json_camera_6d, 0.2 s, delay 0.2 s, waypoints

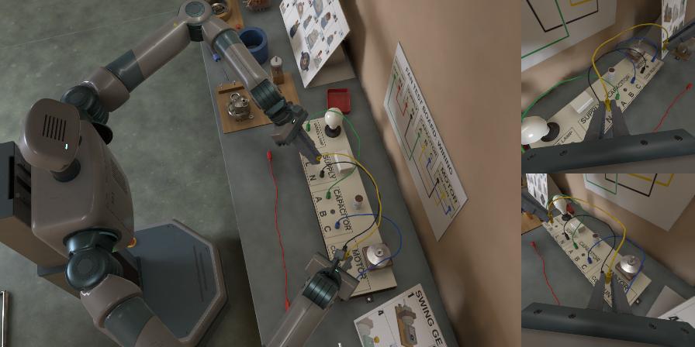R 233 234 1419, 38 -17 91, 80 56 -23, 14. L 166 -48 1565, 58 67 47, -48 74 -46, 14. Base. Camera 1555, -8 -45 -89
{"right": {"position": [0.233, 0.234, 1.419], "rotation": [0.468, -0.812, -0.348, 0.797, 0.558, -0.230], "gripper": 0.014}, "left": {"position": [0.166, -0.048, 1.565], "rotation": [0.657, -0.040, -0.753, -0.484, 0.744, -0.462], "gripper": 0.014}, "base": [0.000, 0.000, 0.000]}

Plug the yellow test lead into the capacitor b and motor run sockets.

{"right": {"position": [0.254, 0.238, 1.439], "rotation": [0.489, -0.728, -0.481, 0.694, 0.658, -0.291], "gripper": 0.000}, "left": {"position": [0.210, 0.044, 1.538], "rotation": [0.618, -0.192, -0.763, -0.344, 0.806, -0.481], "gripper": 0.000}, "base": [0.001, 0.000, 0.000]}
